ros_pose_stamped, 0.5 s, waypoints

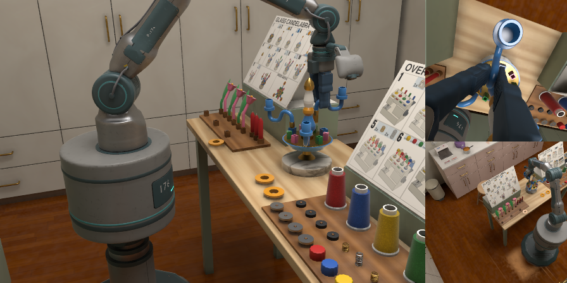R 616 193 950, 4 2 -100, 58 -81 0, 12. Base. Camera 738 -1107 1330, -32 88 -36, 94 33 -5
pose: {position: {x: 0.6162, y: 0.1928, z: 0.9495}, orientation: {x: -0.952, y: -0.304, z: -0.024, w: 0.005}}
gripper: {position: 0.0119}
base: {forward: 0.0000, left: 0.0000, turn_left: 0.000}

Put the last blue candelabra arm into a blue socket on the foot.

pose: {position: {x: 0.6433, y: 0.1812, z: 0.9404}, orientation: {x: -0.954, y: -0.300, z: -0.022, w: 0.001}}
gripper: {position: 0.0061}
